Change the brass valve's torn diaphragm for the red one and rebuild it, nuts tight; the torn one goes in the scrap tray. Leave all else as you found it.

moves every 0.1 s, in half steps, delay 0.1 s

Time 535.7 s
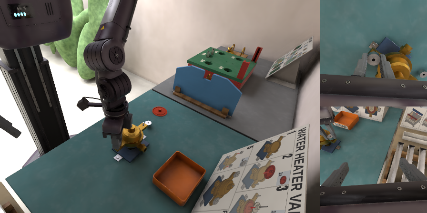C537 R419592313577560481480495402110e339482308 L477619350500600500506500600025e480503411

L500498504500412500500
L500498504498394501500
L500498504498390501500
L500498504500390500500
L500498504500392500500
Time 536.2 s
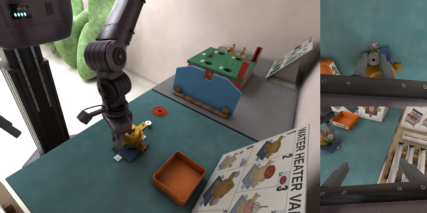C537 R419592313577560481480495402110e339482308 L476619350500600500435500576025e484510414

L500498504498392501500
L500498504500390500500
L500498504500390500500
L500498504500392500500
L500498504500390500500
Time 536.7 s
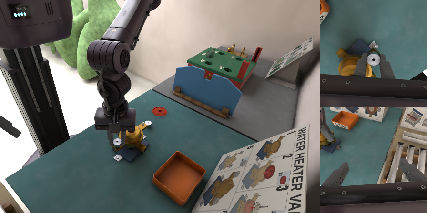C537 R419592313577560481480495402110e339482308 L476619350500600500402500482025e487519417

L501498506500390500500e500510500
L501498506500392500500e498500496
L501498506500392500500e499504498
L501498506500390500500e498502496
L501498506500390500500e498504496
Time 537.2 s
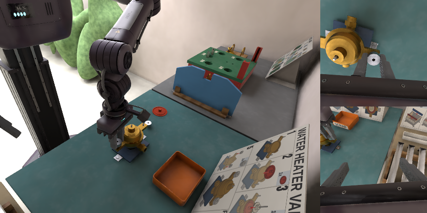C537 R419592313577560481480495402110e339482308 L476619350500600500466500406025e488523418

L501498506500390500500e497496495
L501498506500390500500e497496495
L501498506500392500500e498502496
L501498506500392500500e497496495
L501498506500390500500e497498495
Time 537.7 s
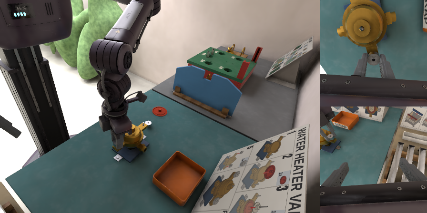C537 R419592313577560481480495402110e339482308 L476619350500600500565500424025e488523418

L501498506500390500500e498502496
L501498506500390500500e498504496
L501498506500392500500e498506496
L501498506500392500500e497500495
L501498506500398500510e497500495
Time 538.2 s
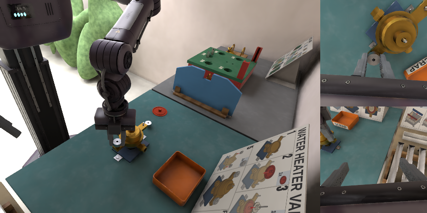C537 R419592313577560481480495402110e339482308 L476619350500600500598500518025e488523418

L501498506500436500500
hold
L501498506500498500500
hold
hold
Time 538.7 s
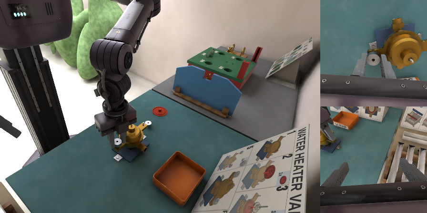C537 R419592313577560481480495402110e339482308 L477619350500600500578500563035e488523418

hold
hold
hold
L499500503500546500500
L497500504500592500500
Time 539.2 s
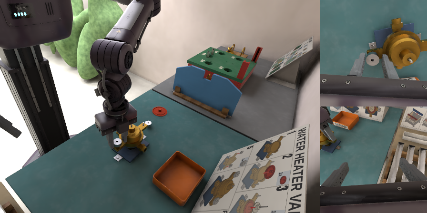C537 R419592313577560481480495402110e339482308 L477619350500600500578500562035e488523418

L497498504500608500500e494470488
L499496503500610500500
L501498502500608500500
L499498503500610500500e489470488
L499498503500610500500
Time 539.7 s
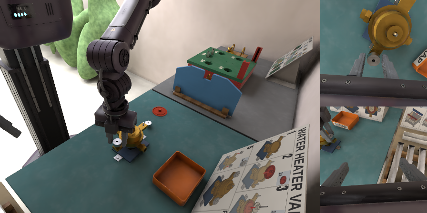C537 R419592313577560481480495402110e339482308 L477619350500600500595500470035e487516416

L501498502500608500500e483466484
L499498503498608501500
L499498503498610501500
L499498503499608498500e491490491
L500498504499608498500e499502498
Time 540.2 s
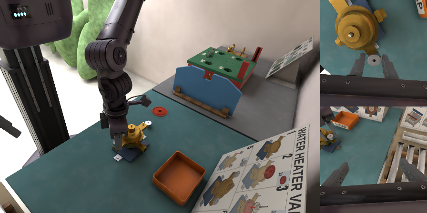C537 R419592313577560481480495402110e339482308 L477619350500600500521500402035e483507413

L500498504500608500500e499504498
L499498503500610500500e498506496
L501498502500610500500e498504496
L499500503500610500500e499502498
L499498503500610500500e499502498
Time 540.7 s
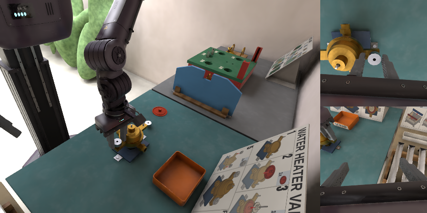C537 R419592313577560481480495402110e339482308 L477619350500600500427500432035e483507413

L499498503500608500500e499504498
L499498503500608500500e499504498
L499500503500610500500e499504498
L499500503498610501500e499502498
L499498503500608500500e496496497
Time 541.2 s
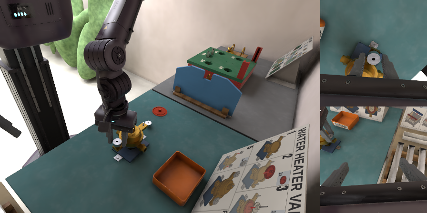C537 R419592313577560481480495402110e339482308 L476619350500600500405500530035e483507413

L501498502500608500500e495498496
L499498503500610500500e498504496
L499498503500610500500e495498496
L499498503500602500500
L499498503500564500500
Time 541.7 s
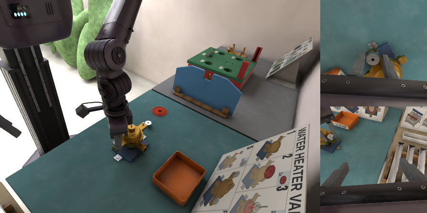C537 R419592313577560481480495402110e339482308 L476619350500600500478500597035e482506412

L499498503
hold
L499500503500500500465
hold
hold
hold
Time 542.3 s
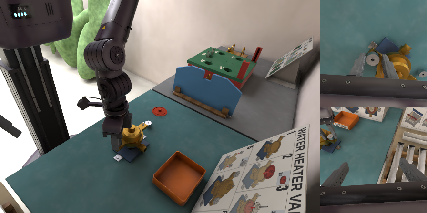C537 R419592313577560481480495402110e339482308 L476619350500600500506500600035e481504411

hold
hold
L501498506500492500500
L501498506500454500500
L500498504500414500500
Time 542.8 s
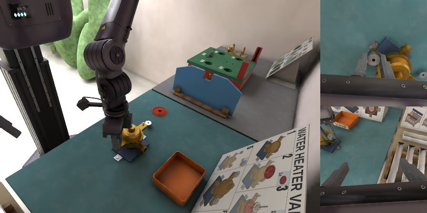C537 R419592313577560481480495402110e339482308 L476619350500600500504500600025e481504411

L500498504500394500500
L500498504500392500500
L501496506500392500500
L501496506500392500500
L501496506500392500500
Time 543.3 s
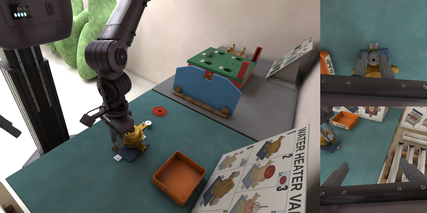C537 R419592313577560481480495402110e339482308 L476619350500600500422500562025e485513415

L501496506500392500500
L501496506500392500500
L501496506500394500500
L501494506500394500500e502514499
L501494506500392500500e499504498
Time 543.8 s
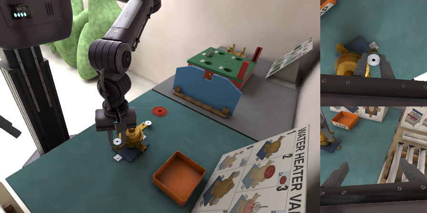C537 R419592313577560481480495402110e339482308 L476619350500600500406500466025e488521418

L501494506500392500500e498498496
L501494506500392500500e498500496
L501494506500392500500e498500496
L501494506500394500500e497494495
L501494506500394500500
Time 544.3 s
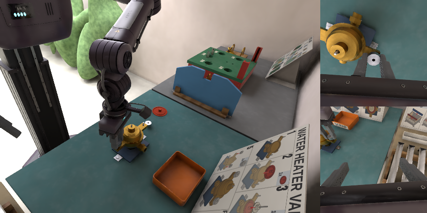C537 R419592313577560481480495402110e339482308 L476619350500600500481500402025e488522418

L501492506500392500500e499500494
L501492506500392500500e497494495
L501492506500400500500e497492495
L501492506500438500500
hold
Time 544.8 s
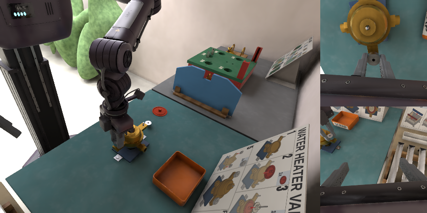C537 R419592313577560481480495402110e339482308 L476618350500600499573500432025e488521418

hold
hold
L500482504500508500500
L496466502500518500500e495468494
L487464496502530499500e486454482
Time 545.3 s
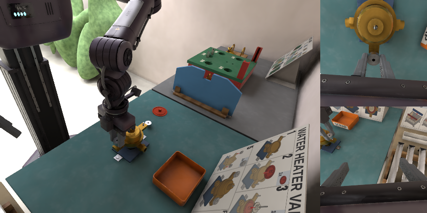C537 R419592313577560481480495402110e339482308 L476617350500600499578500437025e489521418

L477474489500536500500e482464478
L469488484500538500500e481484476
L469500482500540500500
L471510483500540500500
L474516484499538498500
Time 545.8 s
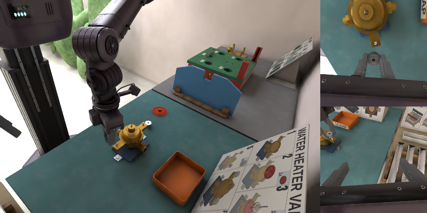C537 R419592313577560481480495402110e339482308 L470612346500600500553500415025e484513413

L476522488497538499500
L477526489498538501500
L482532491500538500500
L486534494500538500500
L489534496500538500500
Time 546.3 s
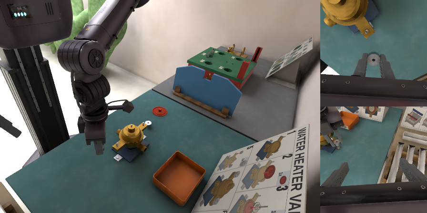C537 R419592313577560481480495402110e339482308 L464619342500600500519500402025e479516407

L493534499500538500500
L493536499498538501500
L496536500497538499500e490524489
L498534501499536498500e491536491
L499534503500532500500e492536497
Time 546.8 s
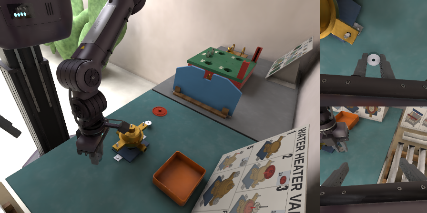C537 R419592313577560481480495402110e339482308 L462630341500600500482500402025e475520403

L499530503500520500500e490530494
L499524503500508500513
hold
L499502503
hold
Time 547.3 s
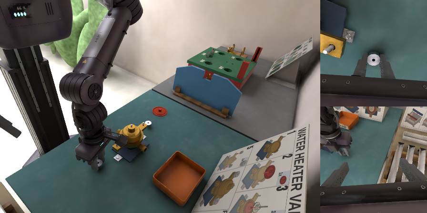C537 R419592313577560481480495402110e339482308 L462637341500600500466500406028e474527403

hold
hold
L500474504499502498504
L500452509498506496500
L499440525496516493500
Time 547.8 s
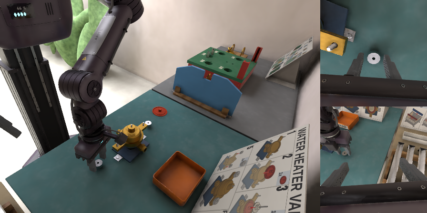C537 R419592313577560481480495402110e339482308 L462634341501600500465500406042e474526403

L499440543494526488500
L506440551493528486500
L516444554492530488500
L527448553492530488500e529438548
L536450549492530488500e527442553
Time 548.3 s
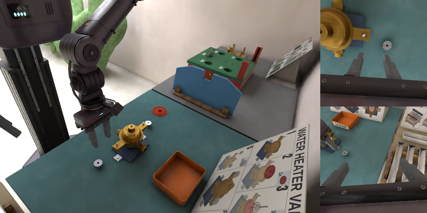C537 R419592313578560481480495402110e339482308 L465618353511599492443499418042e484510413

L544452543492530488500
L551456539490530489500
L558460531488530490500
L561466523488528490500
L555484515491524491500e521496559
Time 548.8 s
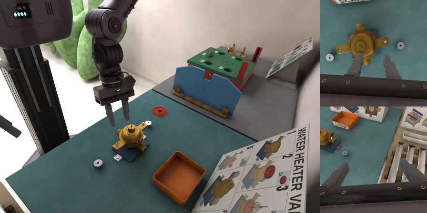C537 R419592313577560481480495402110e339482308 L479606362517596478422500438042e492497431

L542500508493518495500e521518545
L522504504496510497500e514520524
hold
hold
hold
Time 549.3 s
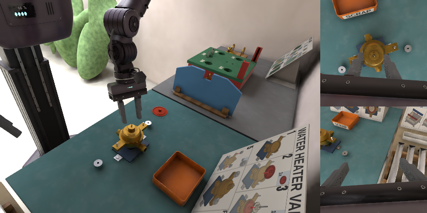C537 R419592313577560481480495402110e339482308 L486605364518594472415500447042e496498442

L499518503
L499534503e508536494
L501536502e511544499
L501530502e507534496
L499522503
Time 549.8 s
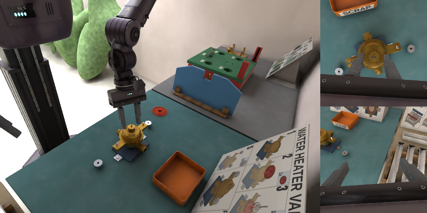C537 R419592313577560481480495402110e339482308 L486612363518594472415500447042e497504441

L499516503
L499508503
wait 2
L499498503500500500460
L499498503500500500460
L499498503498500501460
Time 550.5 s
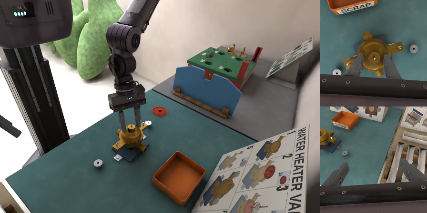C537 R419592313577560481480495402110e339482308 L486615364518594472415500447042e497507440

hold
L499500503500500500466
hold
hold
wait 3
L499480503
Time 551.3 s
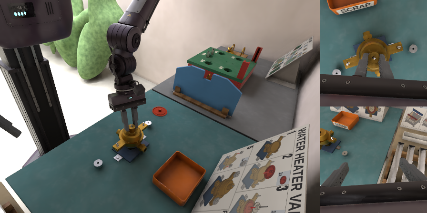C537 R419592313577560481480495402110e339482308 L486615363517594471415500447022e498507441

L499460503
L501446502
L499442503
L496442502
L488446504
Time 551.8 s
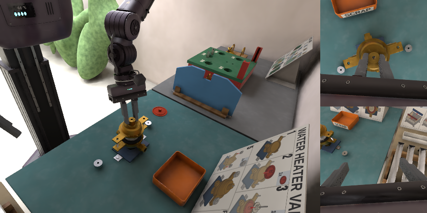C537 R419592313577560481480495402110e339482308 L486605364517594472415500447022e497502443

L454458507e490474494
L419476512e486480473
L400502515e486498455
L400528515e486514442
L412554513e484532434
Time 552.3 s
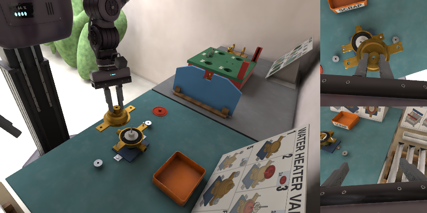C537 R419592313577560481480495402110e339482308 L471597366518594472415500447022e494496439

L429574514e484546434
L447588511
L466592508
L480582506
L493566504498500501500
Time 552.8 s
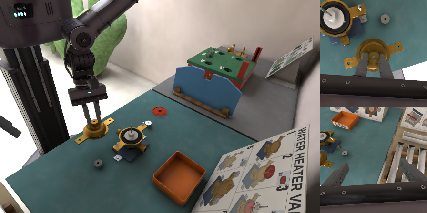C537 R419592313577560481480495402110e339482308 L453619368518594472415500447022e490510423

L499544503
L500526504500500500520
L500510504
hold
L498500501
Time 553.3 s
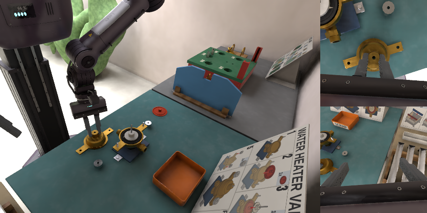C537 R419592313577560481480495402110e339482308 L452630368517594472415500447022e490518420

hold
hold
hold
hold
L502472504500500500496
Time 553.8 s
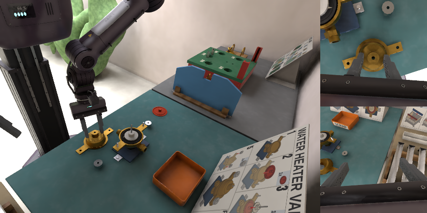C537 R419592313577560481480495402110e339482308 L452631368517594472415500447042e490519420

L508446503e505462511
L533434499e514448531
L560430494e518442549
L580434493
L589442490
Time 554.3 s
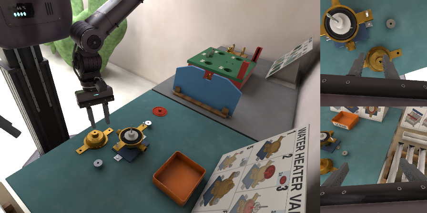C537 R419592313577560481480495402110e339482308 L461615367517594472415500447038e492508427

L591450490
L589460490
L572480492
L550498497
L525504501502500499500
